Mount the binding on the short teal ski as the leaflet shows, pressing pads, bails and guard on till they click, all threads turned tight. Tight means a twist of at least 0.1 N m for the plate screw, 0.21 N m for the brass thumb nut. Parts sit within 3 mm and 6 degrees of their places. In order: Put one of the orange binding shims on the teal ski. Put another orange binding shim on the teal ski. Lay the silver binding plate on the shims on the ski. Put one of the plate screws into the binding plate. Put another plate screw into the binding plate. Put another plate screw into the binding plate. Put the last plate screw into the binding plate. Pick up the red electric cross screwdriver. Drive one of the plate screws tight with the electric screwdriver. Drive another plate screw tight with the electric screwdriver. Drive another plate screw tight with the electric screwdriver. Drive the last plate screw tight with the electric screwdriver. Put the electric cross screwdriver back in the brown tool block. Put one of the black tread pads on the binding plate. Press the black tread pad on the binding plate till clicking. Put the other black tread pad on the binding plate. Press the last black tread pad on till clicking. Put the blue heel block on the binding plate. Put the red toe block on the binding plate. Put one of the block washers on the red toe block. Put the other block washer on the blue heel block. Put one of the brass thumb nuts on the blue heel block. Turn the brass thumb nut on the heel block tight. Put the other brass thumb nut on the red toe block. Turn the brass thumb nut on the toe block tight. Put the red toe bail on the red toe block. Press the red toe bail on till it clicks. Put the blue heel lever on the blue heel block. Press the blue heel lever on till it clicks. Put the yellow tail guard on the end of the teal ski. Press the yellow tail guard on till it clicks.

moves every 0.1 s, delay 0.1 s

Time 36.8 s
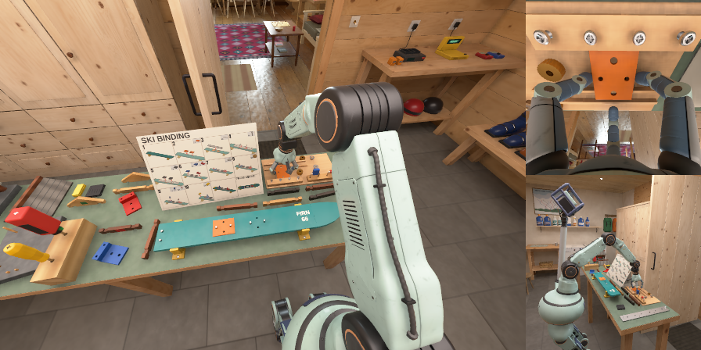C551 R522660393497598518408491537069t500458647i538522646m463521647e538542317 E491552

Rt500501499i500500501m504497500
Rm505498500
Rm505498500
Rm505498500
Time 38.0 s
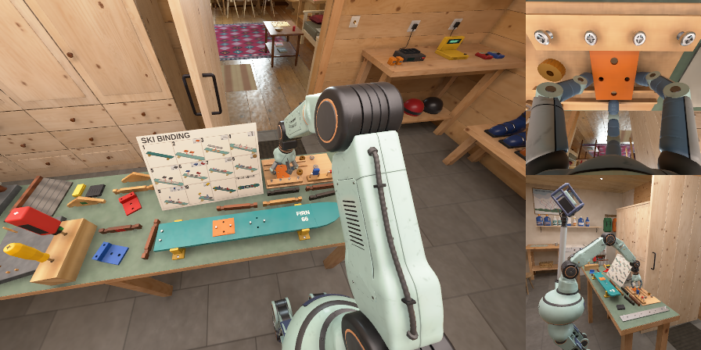C551 R522660393497598518408491537057t500459647i537522647m479513647e538542317 E491552

Rt500502499i499499499m501499499
Rt500508499i492495498m507496497
Rt500513498i486491497m512493494
Rt500515496i482489495m516491492
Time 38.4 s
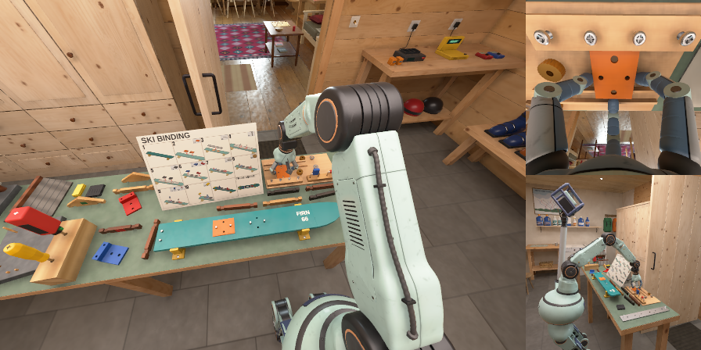C551 R522660393497598518408491537053t500460646i536521646m481511646e538542317 E491552

Rm514492492
Rm513492493
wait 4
R500499501
R500496501
R500490502
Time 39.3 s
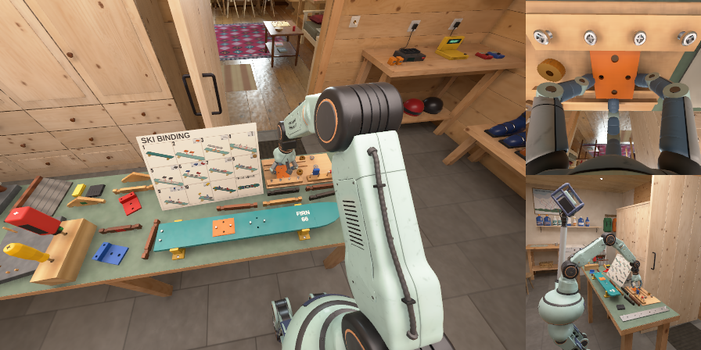C551 R522660393498598518408491537049t500462646i535522646m484510645e538542317 E491552

R500483502i484487496m512493494
R500482501
R499483501
R499489498500502500500
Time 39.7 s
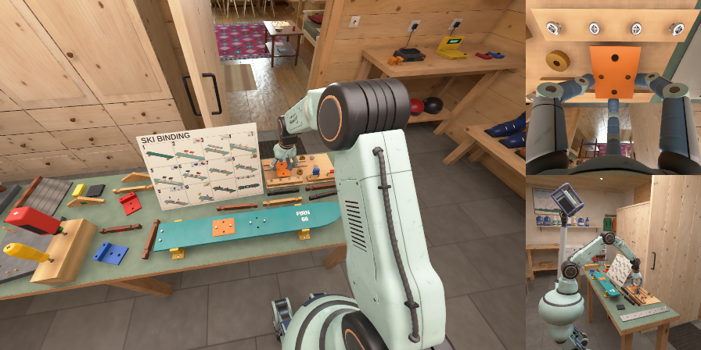C551 R522654394498598518408491537049t500462646i535521646m484509645e538539315 E491552

R499494495499504500500
R499496489499508501500
R498497482498512502500
R498496476498515502500
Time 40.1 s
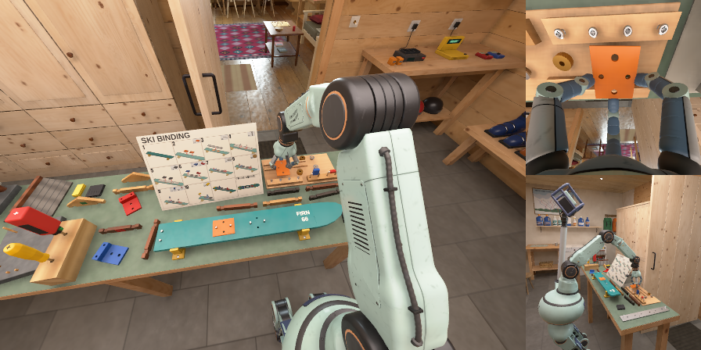C551 R522650392498598517410491543049t500462646i535521647m484509645e538536312 E491552

R497495474498517502500
R497494473497518502500i484487495m511494495
R497495473497518502500
R497495473497518502500
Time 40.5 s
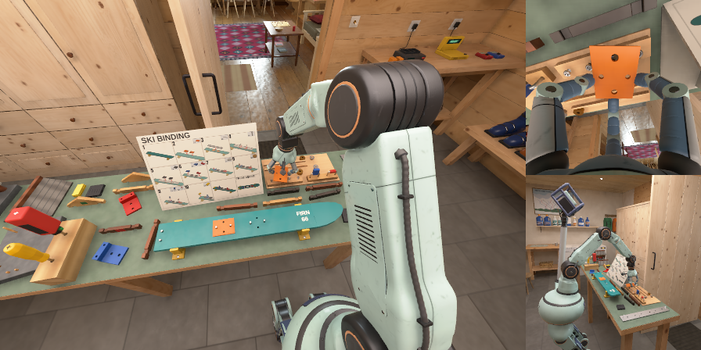C551 R521648381499599515424490564049t500462646i535521647m484509645e538530307 E491552

R497494474497517502500
R497495474497517502500
R496496474497518502500
R494496474498518502500
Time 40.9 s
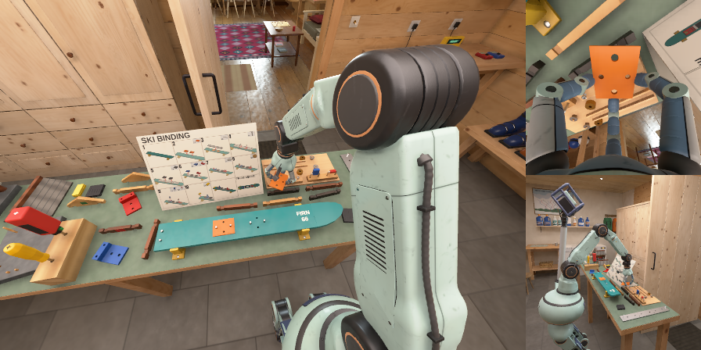C551 R519646369499599511444490582049t500462646i535521647m484510645e538525301 E491552

R493497474498518501500
R492498475497518501500
R491499476497518501500
R491499476497518501500
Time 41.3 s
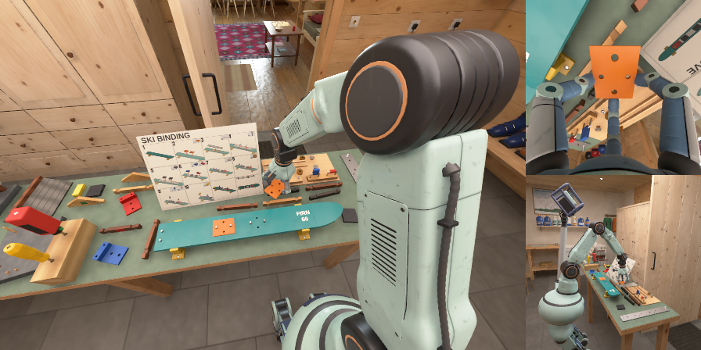C551 R516645358500600508468492594049t500462646i535521647m484510645e537520295 E491552

R490499475497518501500
R490499475498518501500i484486494m510495495
R491499475498518500500
R491498476498517500500
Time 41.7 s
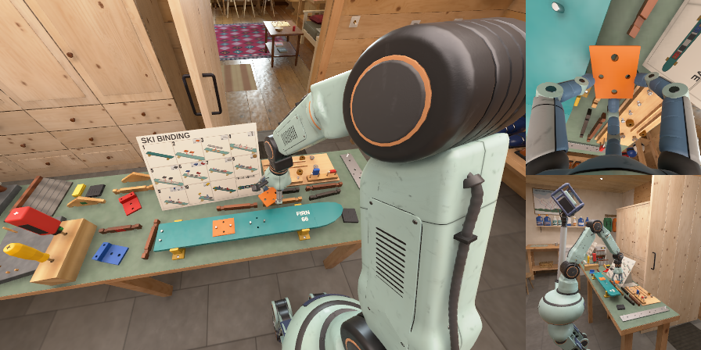C551 R512644347500600505495495600049t500462646i535521647m484510645e536518290 E491552

R491498476497517500500
R491498477497517500500
R492499478498516500500
R494500482499513500500
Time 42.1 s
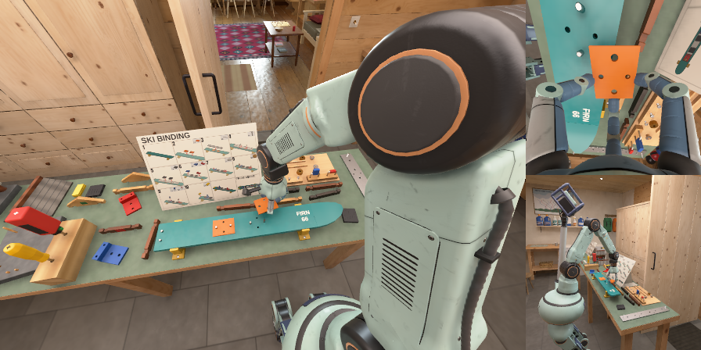C551 R508644337501600501521498598049t500462646i535521646m484510645e535515286 E491552

R496499487499510500500
R497499492499506500500
R498500495499504500500
hold
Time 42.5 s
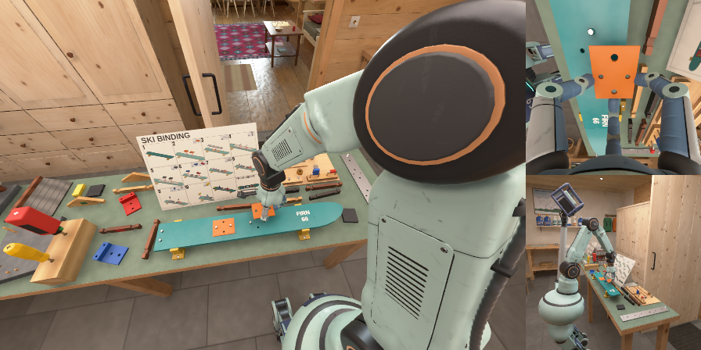C551 R506643331502600500536499593049t500462646i535521646m484510645e535514283 E491552

R499500499
hold
hold
hold
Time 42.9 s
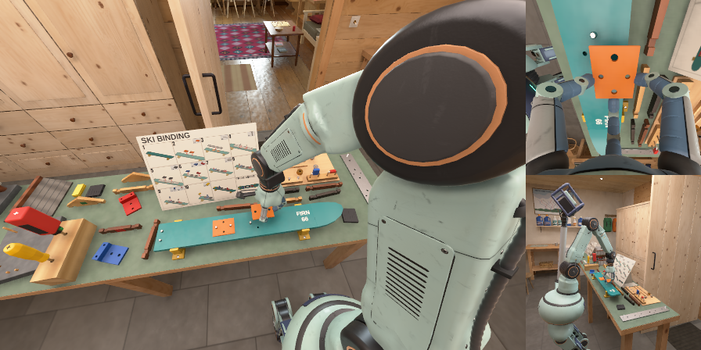C551 R506643330502600499537500593049t500462646i535521646m484510645e535514283 E491552

R500501499t500514496i485486494m509495496
R498502496500500501500
R495503491
R492505487500500502500
R491507485
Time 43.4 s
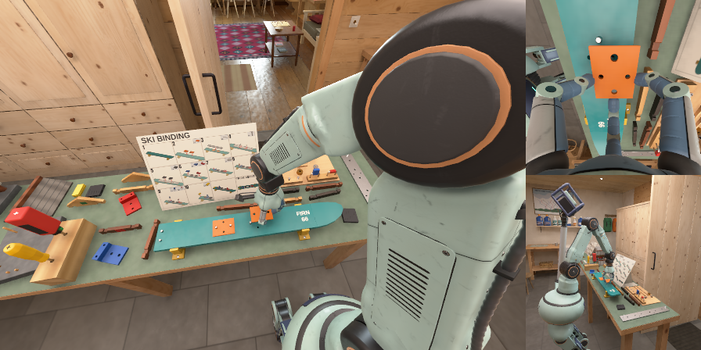C551 R504644327501600499537500593049t500462646i535521646m484510645e534514282 E491552

R492506486500501501500
R495504491500501501500
R498503495500500501500
hold
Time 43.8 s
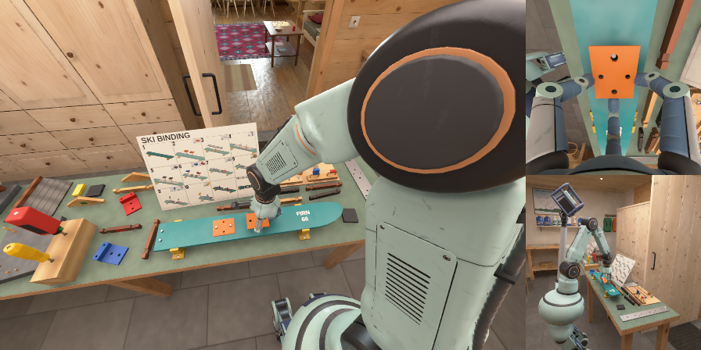C551 R502647322499600500538501592049t500462646i535521646m484510645e533514281 E491552

hold
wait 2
R500502500m508495497
R500504500
R500505500
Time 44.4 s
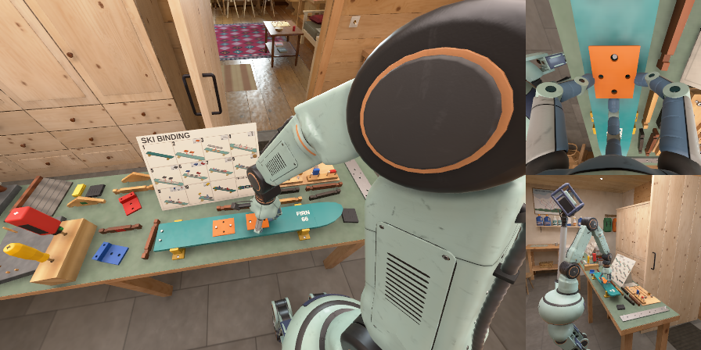C551 R501647322499600500538501593049t500462646i535521646m484510645e533514282 E491552

R500505500
R500504500
R500503500
hold
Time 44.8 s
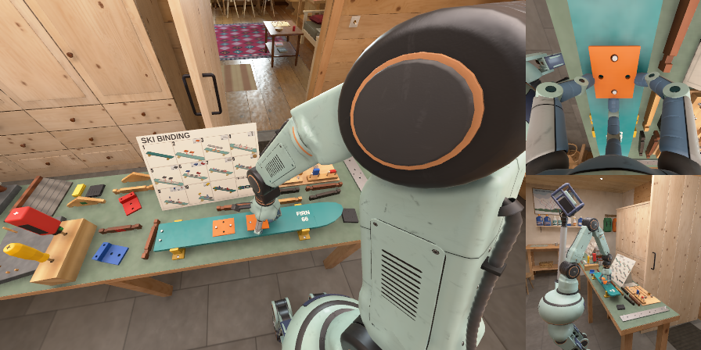C551 R501649322499600500538501593049t500462646i535521646m484510646e532515283 E491552

R500500500
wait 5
Rt500509498i490492498m505497498
R500499500t500501500i498499500m501499500
Rt500498500i501501500m498501500
Rt500496500i503501500m497502500
